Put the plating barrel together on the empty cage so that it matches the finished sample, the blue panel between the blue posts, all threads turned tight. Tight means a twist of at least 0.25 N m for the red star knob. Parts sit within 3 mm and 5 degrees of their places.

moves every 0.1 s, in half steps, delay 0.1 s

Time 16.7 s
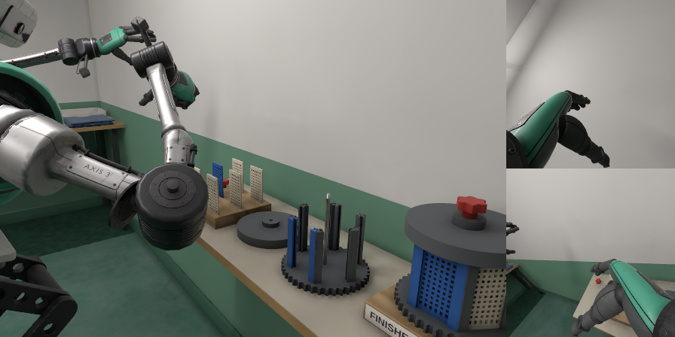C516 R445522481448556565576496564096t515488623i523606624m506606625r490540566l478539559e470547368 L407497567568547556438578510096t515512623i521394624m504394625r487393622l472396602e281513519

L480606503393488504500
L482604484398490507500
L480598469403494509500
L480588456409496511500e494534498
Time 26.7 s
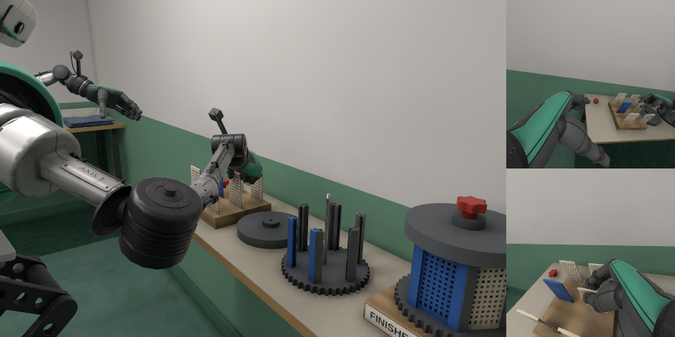C516 R485573488458569559582500557000t516539624i524554626m506555625r490540564l479540558e468550362 L396536538554564446429500430096t515512623i521394624m504394625r487393622l472396602e277530515

Ri498494498r500500497l500500497
Rr500500497
hold
Rr500500497l501501498
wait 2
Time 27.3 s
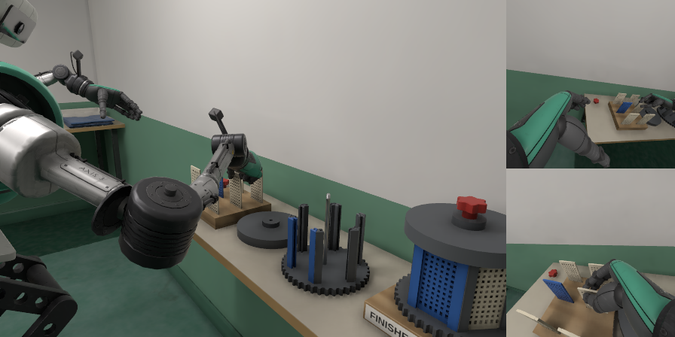C516 R485573488458569559582500557000t515539624i524554626m506554625r490540560l479540554e468550362 L396536538554564446429500430096t515512623i521394624m504394625r487393622l472396602e277530515

R500478500r500501497l500500498
R501454498500502500500
R511432484502516501500
R522434467500532500500r499501499l500501499
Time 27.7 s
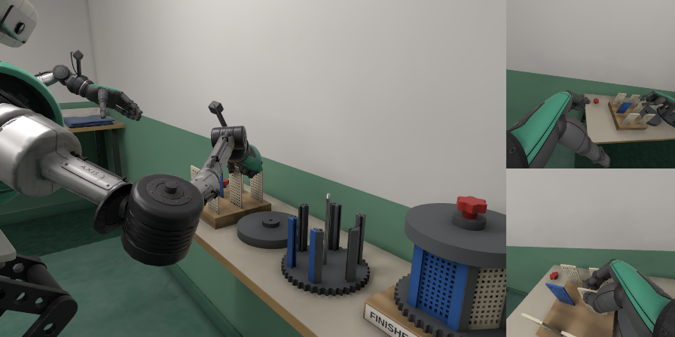C516 R486566487460568561584501554000t515539624i524554626m506554625r490541557l479540552e468548361 L396536538554564446429500430096t515512623i521394624m504394625r487393622l472396602e277530515

R533446451500546500500
R537464446500554500500
R542474443500560500500r500502499
R542476443500560500500e497486482
